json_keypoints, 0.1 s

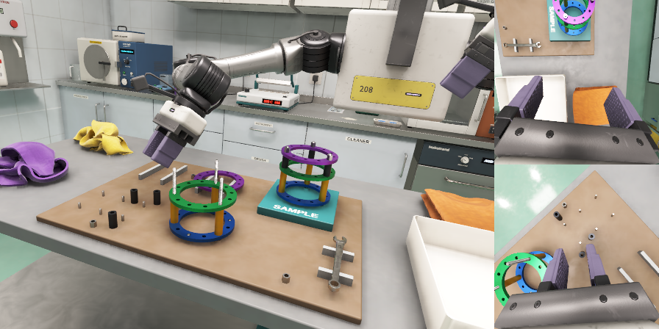R 578 -424 118, 50 -31 -81, -53 -85 0, 30. L 435 64 295, -7 -45 -89, -98 19 -1, 94. Camera 1055 -87 317, -89 -29 -34, -34 94 8
{"right": {"points": [518.1, -386.7, 214.8, 590.9, -402.7, 117.5, 564.5, -445.5, 117.7]}, "left": {"points": [443.1, 117.5, 402.3, 378.6, 74.5, 294.4, 490.6, 53.3, 296.0]}}

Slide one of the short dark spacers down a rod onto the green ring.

{"right": {"points": [516.9, -389.9, 181.8, 589.6, -406.5, 84.5, 562.9, -449.1, 84.7]}, "left": {"points": [443.3, 117.9, 402.6, 378.8, 75.0, 294.6, 490.8, 53.8, 296.3]}}
